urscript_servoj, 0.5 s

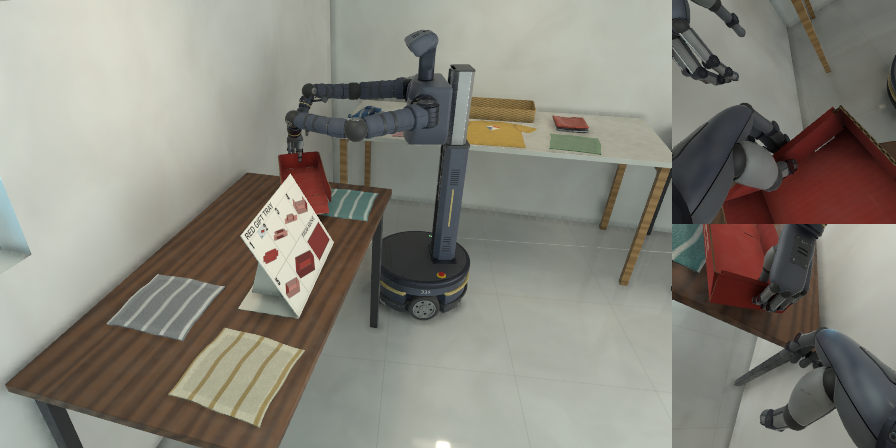R joints 80 25 -72 76 86 -66 -14, 626 -32 928, 0 0 -100, 47 88 0, 72, tips 15 3 125, 21 90 126, 4 91 125, -12 91 121, -28 92 108. L joints 87 31 -88 66 109 -73 -54, 621 147 882, -2 18 -98, -8 98 18, 4, tips 16 -36 124, 21 -56 125, 4 -55 125, -12 -53 121, -28 -53 109. Torso joints 613. Base. Camera 375 2167 1703, 4 -87 -50, -100 -3 -1
servoj([1.3965, 0.4360, -1.2486, 1.3332, 1.5066, -1.1432, -0.2449]) # right
rq_move(63) # right
set_thumb([0.015, 0.003, 0.125]) # right
set_index([0.021, 0.090, 0.126]) # right
set_middle([0.004, 0.091, 0.125]) # right
set_ring([-0.012, 0.091, 0.121]) # right
set_little([-0.028, 0.092, 0.108]) # right
servoj([1.5180, 0.5339, -1.5397, 1.1435, 1.8950, -1.2679, -0.9351]) # left
rq_move(244) # left
set_thumb([0.016, -0.036, 0.124]) # left
set_index([0.021, -0.056, 0.125]) # left
set_middle([0.004, -0.055, 0.125]) # left
set_ring([-0.012, -0.053, 0.121]) # left
set_little([-0.028, -0.053, 0.109]) # left
set_torso([0.613])
set_base([0.000, 0.000, 0.0000])

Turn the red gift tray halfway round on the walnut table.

servoj([1.3966, 0.4363, -1.2485, 1.3346, 1.5063, -1.1432, -0.2441]) # right
rq_move(62) # right
servoj([1.5459, 0.5656, -1.5764, 1.2358, 1.7898, -1.1739, -0.5850]) # left
rq_move(255) # left
set_thumb([0.016, -0.066, 0.109]) # left
set_index([0.020, -0.039, 0.118]) # left
set_middle([0.005, -0.048, 0.122]) # left
set_ring([-0.011, -0.050, 0.120]) # left
set_base([0.000, 0.000, 0.0001])
